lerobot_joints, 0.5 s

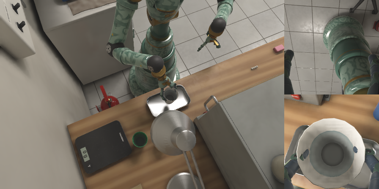R joints 22 33 -17 117 33 -81 103, 440 -171 105, 61 19 -77, 30 -95 1, 52, tips 0 -32 97, 0 31 97. L joints 9 39 -31 132 39 -111 140, 249 151 17, 0 0 -100, 0 -100 0, 83, tips 0 50 96, 0 -49 97. Torso joints 453. Camera 663 -399 941, -31 13 -94, 40 92 -1
{"right_j1.pos": 21.7, "right_j2.pos": 33.4, "right_j3.pos": -17.1, "right_j4.pos": 117.2, "right_j5.pos": 33.1, "right_j6.pos": -81.5, "right_j7.pos": 103.3, "right_grip.pos": 62, "right_thumb_x.pos": 0.0, "right_thumb_y.pos": -32.1, "right_thumb_z.pos": 96.6, "right_index_x.pos": 0.0, "right_index_y.pos": 30.5, "right_index_z.pos": 97.3, "left_j1.pos": 8.9, "left_j2.pos": 38.6, "left_j3.pos": -31.1, "left_j4.pos": 132.1, "left_j5.pos": 38.9, "left_j6.pos": -110.7, "left_j7.pos": 140.1, "left_grip.pos": 100, "left_thumb_x.pos": 0.0, "left_thumb_y.pos": 49.6, "left_thumb_z.pos": 96.4, "left_index_x.pos": 0.0, "left_index_y.pos": -49.3, "left_index_z.pos": 96.7, "t1.pos": 453.0}

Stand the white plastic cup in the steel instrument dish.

{"right_j1.pos": 18.1, "right_j2.pos": 32.5, "right_j3.pos": -17.6, "right_j4.pos": 113.9, "right_j5.pos": 31.3, "right_j6.pos": -75.5, "right_j7.pos": 101.6, "right_grip.pos": 45, "right_thumb_x.pos": 0.0, "right_thumb_y.pos": -29.1, "right_thumb_z.pos": 96.6, "right_index_x.pos": 0.0, "right_index_y.pos": 25.1, "right_index_z.pos": 97.1, "left_j1.pos": 8.9, "left_j2.pos": 38.6, "left_j3.pos": -31.1, "left_j4.pos": 132.1, "left_j5.pos": 38.9, "left_j6.pos": -110.7, "left_j7.pos": 140.1, "left_grip.pos": 100, "left_thumb_x.pos": 0.0, "left_thumb_y.pos": 49.6, "left_thumb_z.pos": 96.4, "left_index_x.pos": 0.0, "left_index_y.pos": -49.3, "left_index_z.pos": 96.7, "t1.pos": 453.1}
